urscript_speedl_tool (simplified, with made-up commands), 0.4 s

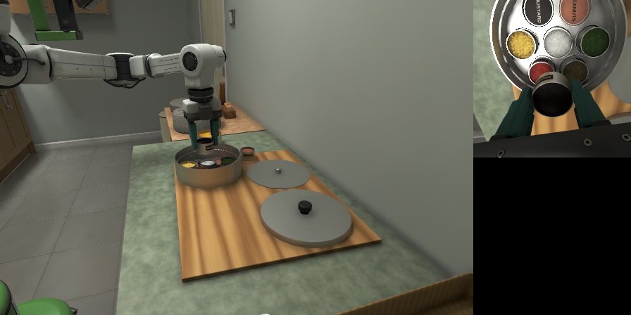R -97 290 748, 0 100 0, 93 0 37, 50. Base. Camera 429, -1 41 91, 100 2 0

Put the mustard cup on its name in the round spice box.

speedl(in_tool([0.206, -0.005, -0.002, -0.01, 0.01, -0.55]), a=5)
rq_move(146)
set_base([0.000, 0.000, 0.000])
